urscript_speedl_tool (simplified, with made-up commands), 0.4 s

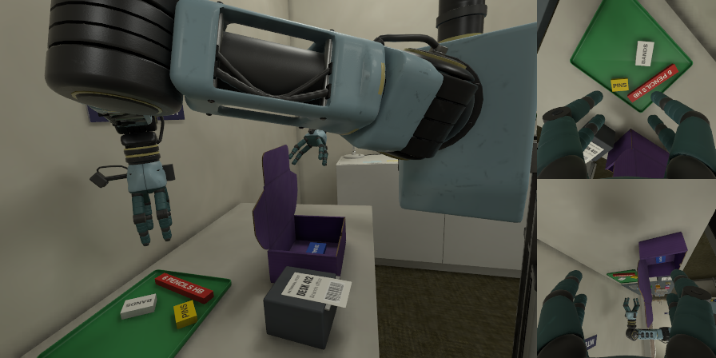R 132 145 996, -45 70 -55, 77 0 -64, 112, tips 19 -66 131, 19 66 131, -19 66 131, -19 -66 131. L -236 184 497, 1 100 0, -32 0 95, 61, tips 19 39 131, 19 -38 131, -19 -39 131, -19 39 131. Base. Camera 382, -2 20 98, 100 9 0

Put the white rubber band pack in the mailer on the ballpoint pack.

right: speedl(in_tool([0.000, 0.000, 0.000, 0.00, 0.00, 0.00]), a=5)
right: rq_move(0)
right: set_thumb([0.000, 0.000, 0.000])
right: set_index([0.000, 0.000, 0.000])
right: set_middle([0.000, 0.000, 0.000])
right: set_ring([0.000, 0.000, 0.000])
left: speedl(in_tool([0.116, 0.085, 0.151, 0.00, 0.00, 0.14]), a=5)
left: rq_move(114)
left: set_thumb([0.000, 0.000, 0.000])
left: set_index([0.000, 0.000, 0.000])
left: set_middle([0.000, 0.000, 0.000])
left: set_ring([0.000, 0.000, 0.000])
set_base([0.000, 0.000, 0.000])
